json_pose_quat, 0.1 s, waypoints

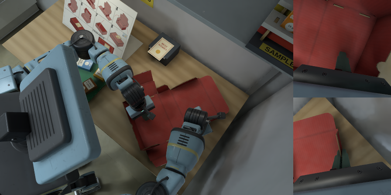R 739 -161 56, 44 -3 -90, -7 -100 0, 3. L 523 -18 17, 16 -26 -95, -99 -7 -15, 0. Base. Camera 379 -268 1003, 18 32 -93, 90 -43 3
{"right": {"position": [0.739, -0.161, 0.056], "rotation": [0.007, 0.974, -0.034, 0.224], "gripper": 0.003}, "left": {"position": [0.523, -0.018, 0.017], "rotation": [0.041, 0.717, -0.680, 0.150], "gripper": 0.000}, "base": [0.000, 0.000, 0.000]}

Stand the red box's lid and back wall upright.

{"right": {"position": [0.730, -0.159, 0.074], "rotation": [0.004, 0.971, -0.031, 0.237], "gripper": 0.000}, "left": {"position": [0.524, -0.018, 0.007], "rotation": [0.041, 0.719, -0.678, 0.147]}, "base": [0.000, 0.000, -0.001]}
